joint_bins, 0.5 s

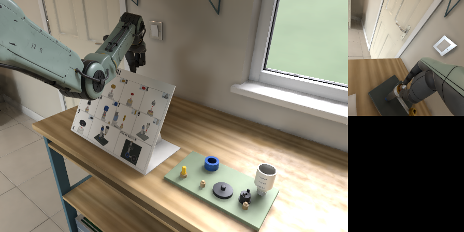R joints -30 45 66 11 -73 -16, 717 430 188, 2 3 -100, 70 72 3, 7, tips 19 38 149, 21 75 151, 8 52 90, -13 48 80. Torso joints 692. Camera 85 -442 565, 62 61 -49, 71 -71 2

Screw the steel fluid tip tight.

128 128 128 128 128 128 0 129 141 124 130 117 124 128 128 123 128 128 124 128
